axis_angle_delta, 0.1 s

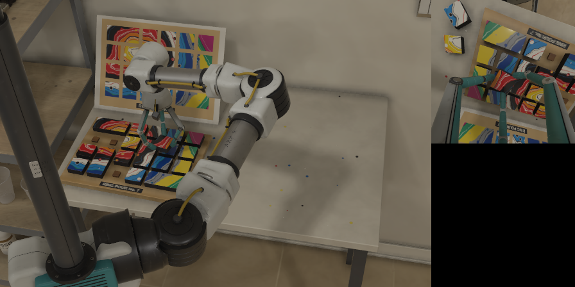R 606 -260 84, -1 0 -100, 67 75 0, 48, tips 0 -28 199, 29 16 199, -27 15 199. Base. Camera -718 -135 1356, 70 -15 -70, -26 -96 -6

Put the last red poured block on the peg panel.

position: 4.5 6.2 -0.1; rotation: 0.02 -0.09 1.00 4.5; gripper: 3.4; thumb: 0.0 0.3 -0.1; index: -1.1 -0.3 -0.2; middle: 1.1 -0.3 -0.2
base: 0.0 0.0 0.0
